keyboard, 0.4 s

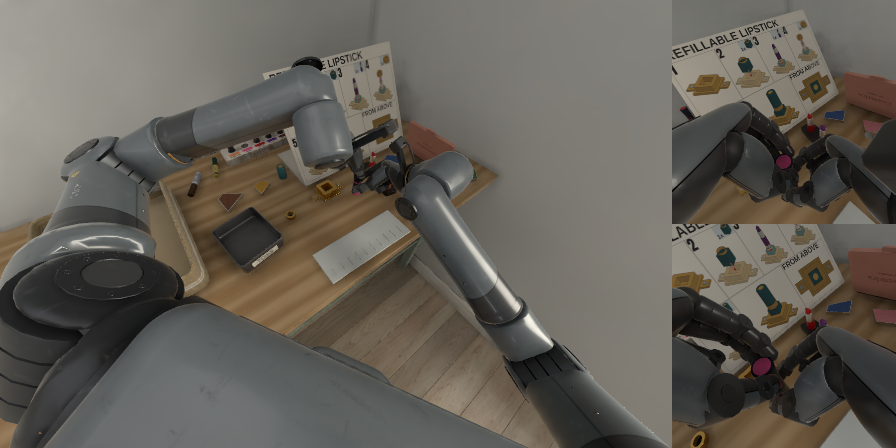R 57 399 409, -77 63 9, 31 24 92, 5, tips 16 30 123, 25 60 125, 6 45 63, -14 43 57. L 53 346 408, 41 90 13, 23 4 -97, 14, tips 17 -32 123, 25 -61 125, 6 -63 124, -13 -40 64. Base. Head 22 54. Camera 493, 0 81 59, 100 0 0

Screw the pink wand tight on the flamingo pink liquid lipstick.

R> a1 f1 w3 q36 x5 L> a2 f2 s1 e36 x14 ring 0 0 -3
